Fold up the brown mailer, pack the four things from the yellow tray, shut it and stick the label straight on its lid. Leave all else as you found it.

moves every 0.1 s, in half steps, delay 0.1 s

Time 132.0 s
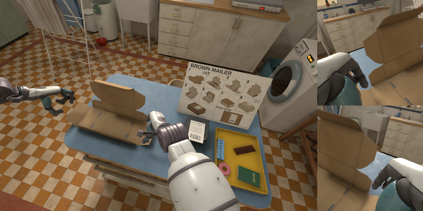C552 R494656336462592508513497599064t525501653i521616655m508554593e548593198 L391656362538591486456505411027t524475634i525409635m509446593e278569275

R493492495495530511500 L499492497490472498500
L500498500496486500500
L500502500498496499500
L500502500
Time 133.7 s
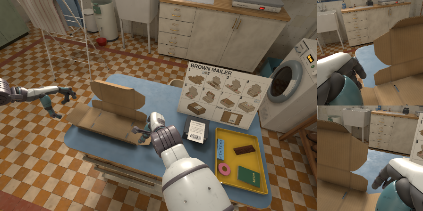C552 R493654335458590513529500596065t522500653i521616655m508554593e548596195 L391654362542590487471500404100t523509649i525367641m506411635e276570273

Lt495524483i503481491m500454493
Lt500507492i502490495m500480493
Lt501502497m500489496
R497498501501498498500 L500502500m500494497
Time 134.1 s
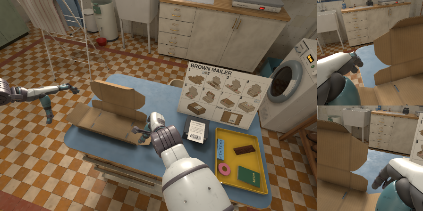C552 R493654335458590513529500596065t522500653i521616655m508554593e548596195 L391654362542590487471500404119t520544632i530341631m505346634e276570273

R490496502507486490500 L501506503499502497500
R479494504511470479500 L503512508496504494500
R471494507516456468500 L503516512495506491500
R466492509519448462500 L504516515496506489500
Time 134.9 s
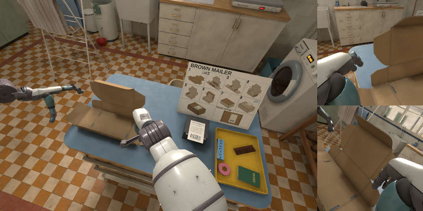C552 R484652337490598517473480594065t521500653i521616655m508554593e548591201 L392658366550584480464499407119t521545630i530340630m505340631e280574275

R458498506519444460500 L504518515494506489500e520536500
R454494511519444462500 L502514516496504489500
R425496522510446472500 L503514512498504490500
R401508533500452480500 L502518510497504492500
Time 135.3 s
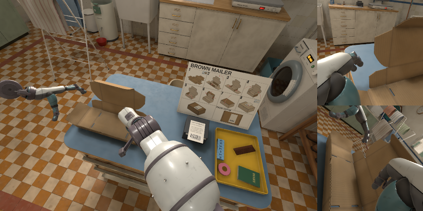C552 R476651340508595531433482572065t521500653i521616655m508554593e547584208 L394661369555580475460498408119t521545630i530340630m505340631e284580276

R391520544490460487500 L504516511497504492500
R406538546483466493500 L503512512497504492500
R445568542476480500500 L502512510497504492500
R482594531469492506500 L504510506496502494500
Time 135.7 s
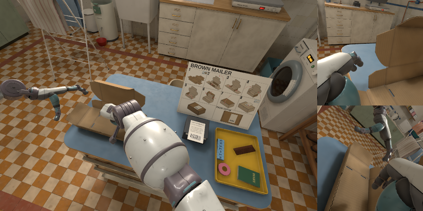C552 R457655348508596527416492554065t521500653i521616655m508554593e535582227 L395664370558576472458498409119t521545630i530340630m505340631e288587275

R505596524469498511500 L504508506498502495500
R506580520474500510500 L506504507498502495500
R506562516480502506500 L502508505497502497500
R502546512486500503500e453512528 L499506506499502497500
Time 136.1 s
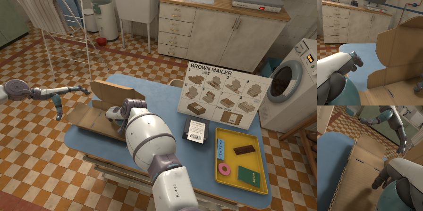C552 R456674352501600507414498551065t521500653i521616655m508554593e518591238 L396665372561573469456498410119t521545630i530340630m505340631e292591275

R502530505491500500500 L500506504499502497500
hold
R505528498t499503500
Rt500504500
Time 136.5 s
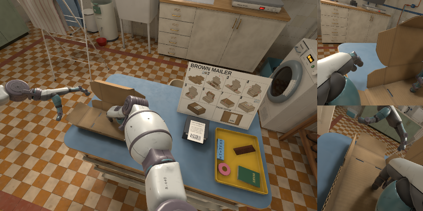C552 R455676354499600500414499551067t521497653i521615655m508554593e512592242 L396666372562572467455498411119t521545630i530340630m505340631e295593275

L499498506
Rt500504500
L501496507
Rt500505501 L502496512
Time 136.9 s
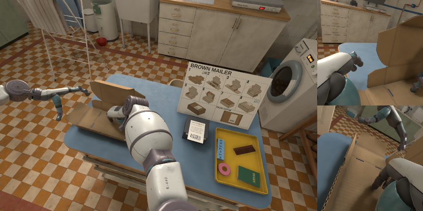C552 R455676354499600500414499551067t521498652i521616654m508554593e512592242 L396666372561572467455498411119t521545630i530340630m505340631e294593275

L502496512
hold
Rt500506501
Ri501499500 L501500507
hold
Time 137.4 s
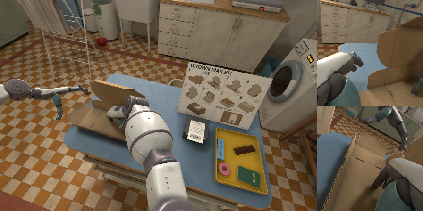C552 R455676354499600500414499551067t521498653i521617654m508554593e512592242 L396666373561572467455498411119t521545630i530340630m505340631e295593276

L509510504
R503528499501500498500t499507501i501499501 L519526502
L531542498500504500500
L542546499499506497500
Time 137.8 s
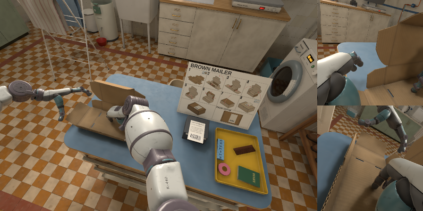C552 R455676354499600500414499552067t522498653i522617654m508554593e512592242 L398669372561572467454498411119t521545630i530340630m505340631e296594276

Rt499507501i501498500 L544542499497506497500
L538534497497502497500e533518505
L524518489502502496500
Rt498508501i500498501 L511506479506502496500
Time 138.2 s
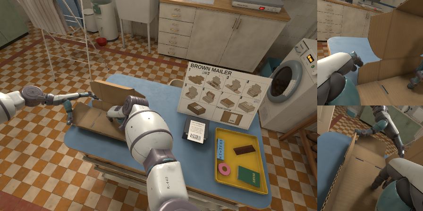C552 R455676354499600500414499552067t522499653i522617654m508554593e513592242 L405676371562570464451498413119t521545630i530340630m505340631e305600277

L502502470507502494500
Ri500497501 L501500468503498493500
Rt498508501 L506502472501490492500
Ri500497500 L511502481501480494500
